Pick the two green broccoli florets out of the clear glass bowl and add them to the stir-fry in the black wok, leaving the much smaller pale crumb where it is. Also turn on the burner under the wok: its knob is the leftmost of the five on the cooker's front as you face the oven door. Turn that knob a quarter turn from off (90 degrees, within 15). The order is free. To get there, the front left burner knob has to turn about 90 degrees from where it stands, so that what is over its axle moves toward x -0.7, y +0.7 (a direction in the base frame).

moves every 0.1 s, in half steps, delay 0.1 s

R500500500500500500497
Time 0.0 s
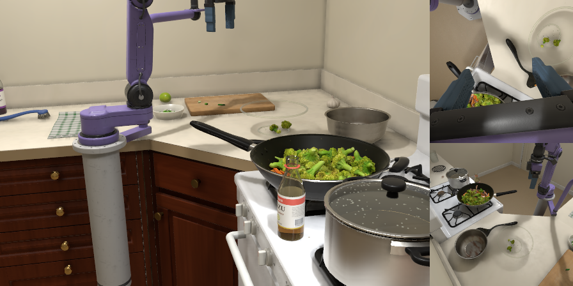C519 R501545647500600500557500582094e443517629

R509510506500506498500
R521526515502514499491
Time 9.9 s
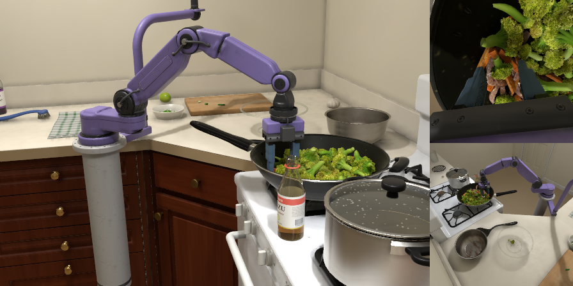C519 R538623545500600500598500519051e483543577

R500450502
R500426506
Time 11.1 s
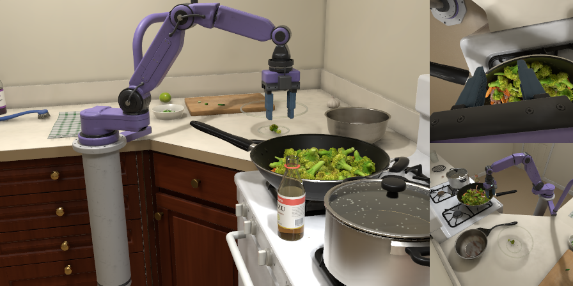C519 R541600588500600500598500518051e476529602

R507506605
R507504603
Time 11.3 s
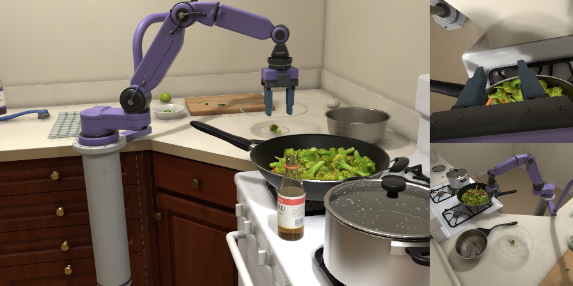C519 R542600600500600500598500518051e476529608

R507504603
R507504603
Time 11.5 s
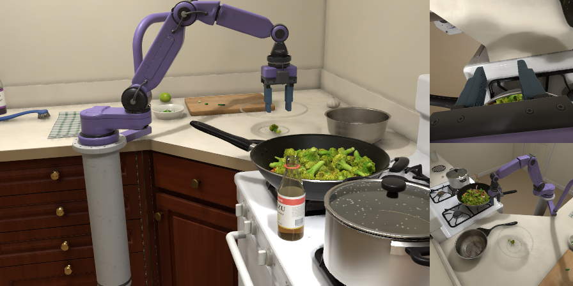C519 R542601609500600500598500519051e477529611

R507504605
R507504603
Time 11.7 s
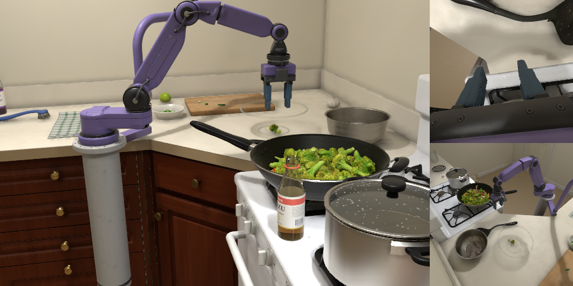C519 R543601623500600500598500519051e478529619

R507504603
R507504603500498498500
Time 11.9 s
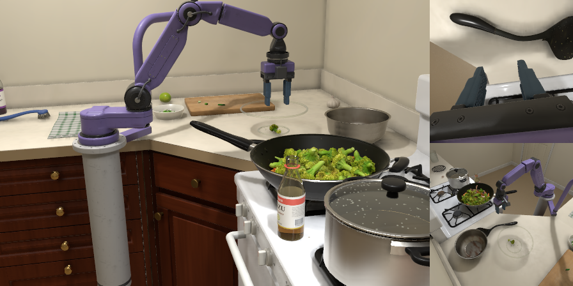C519 R544602634499600500598501519051e479530625

R507504605500498498497
R507504605
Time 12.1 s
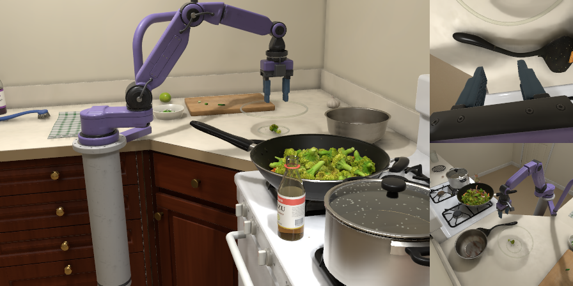C519 R545602643500600500598500519051e480531628

R507506603
R508512601
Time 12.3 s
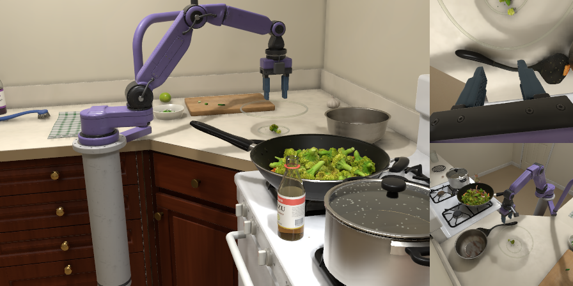C519 R546603658500600500598500519051e482534638

R506522598
R505544586
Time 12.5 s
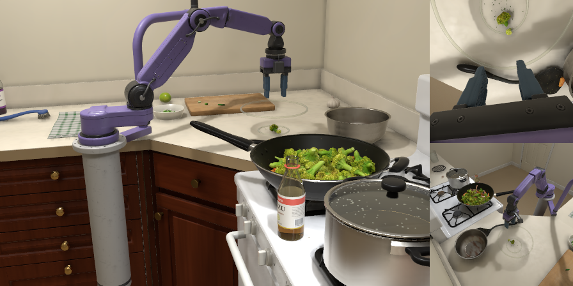C519 R546605669500600500598500519048e484538644

R505566569
R505582547
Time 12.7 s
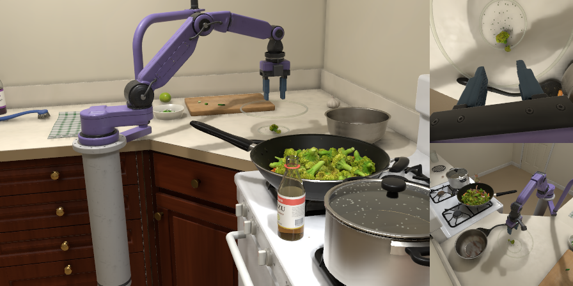C519 R547610675500600500598500519048e485540647

R502584525
R500568508
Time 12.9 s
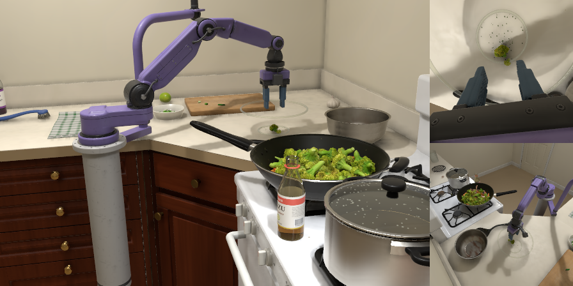C519 R547619679500600500598500519048e488544651

R500546502
R500524498
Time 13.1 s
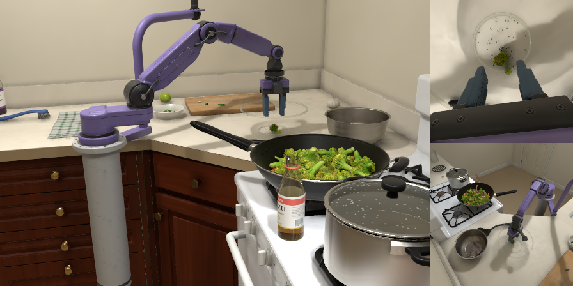C519 R547626680500600500598500519048e489547652

hold
R500500500
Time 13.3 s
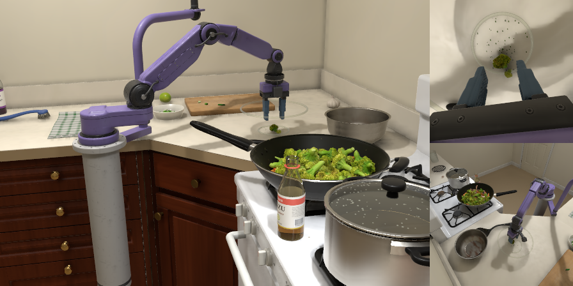C519 R547628680500600500598500519048e490548653

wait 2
R500506500500494500500
R500512500500488500500
